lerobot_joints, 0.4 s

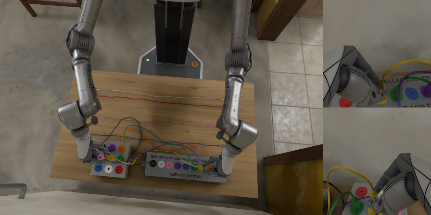R joints 34 28 -20 83 40 -56 46, 784 -214 120, 10 56 -82, 99 -17 0, 2, tips 16 38 134, 17 63 135, 7 48 68, -11 46 61. L joints 33 13 -4 77 31 -60 31, 784 198 79, 10 -56 -82, -98 -17 0, 0, tips 17 -38 135, 18 -61 136, 7 -49 68, -11 -47 60. Torso joints 831. Base. Camera 851 27 1045, -31 -4 -95, -10 99 -1
{"right_j1.pos": 34.2, "right_j2.pos": 28.2, "right_j3.pos": -20.1, "right_j4.pos": 83.2, "right_j5.pos": 40.5, "right_j6.pos": -56.1, "right_j7.pos": 46.1, "right_grip.pos": 2, "right_thumb_x.pos": 16.4, "right_thumb_y.pos": 37.5, "right_thumb_z.pos": 134.5, "right_index_x.pos": 17.0, "right_index_y.pos": 62.9, "right_index_z.pos": 135.2, "right_middle_x.pos": 7.4, "right_middle_y.pos": 48.3, "right_middle_z.pos": 67.9, "right_ring_x.pos": -10.7, "right_ring_y.pos": 45.9, "right_ring_z.pos": 60.9, "left_j1.pos": 32.6, "left_j2.pos": 13.1, "left_j3.pos": -4.1, "left_j4.pos": 77.4, "left_j5.pos": 30.6, "left_j6.pos": -60.3, "left_j7.pos": 31.5, "left_grip.pos": 0, "left_thumb_x.pos": 16.5, "left_thumb_y.pos": -38.4, "left_thumb_z.pos": 134.6, "left_index_x.pos": 17.9, "left_index_y.pos": -60.9, "left_index_z.pos": 136.3, "left_middle_x.pos": 7.0, "left_middle_y.pos": -49.0, "left_middle_z.pos": 67.6, "left_ring_x.pos": -10.8, "left_ring_y.pos": -46.6, "left_ring_z.pos": 60.3, "t1.pos": 831.4, "forward.pos": 0.0, "left.pos": 0.0, "turn_left.pos": 0.0}

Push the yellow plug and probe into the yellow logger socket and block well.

{"right_j1.pos": 34.1, "right_j2.pos": 27.9, "right_j3.pos": -20.2, "right_j4.pos": 82.7, "right_j5.pos": 40.3, "right_j6.pos": -55.5, "right_j7.pos": 45.9, "right_grip.pos": 0, "right_thumb_x.pos": 17.4, "right_thumb_y.pos": 52.6, "right_thumb_z.pos": 129.5, "right_index_x.pos": 19.3, "right_index_y.pos": 48.2, "right_index_z.pos": 129.6, "right_middle_x.pos": 7.3, "right_middle_y.pos": 48.3, "right_middle_z.pos": 67.8, "right_ring_x.pos": -10.7, "right_ring_y.pos": 46.9, "right_ring_z.pos": 59.9, "left_j1.pos": 32.6, "left_j2.pos": 13.1, "left_j3.pos": -4.1, "left_j4.pos": 77.4, "left_j5.pos": 30.7, "left_j6.pos": -60.3, "left_j7.pos": 31.4, "left_grip.pos": 0, "left_thumb_x.pos": 19.5, "left_thumb_y.pos": -63.4, "left_thumb_z.pos": 124.6, "left_index_x.pos": 22.1, "left_index_y.pos": -34.9, "left_index_z.pos": 124.3, "left_middle_x.pos": 6.9, "left_middle_y.pos": -49.0, "left_middle_z.pos": 68.2, "left_ring_x.pos": -10.7, "left_ring_y.pos": -46.7, "left_ring_z.pos": 60.2, "t1.pos": 831.2, "forward.pos": 0.0, "left.pos": 0.0, "turn_left.pos": 0.0}
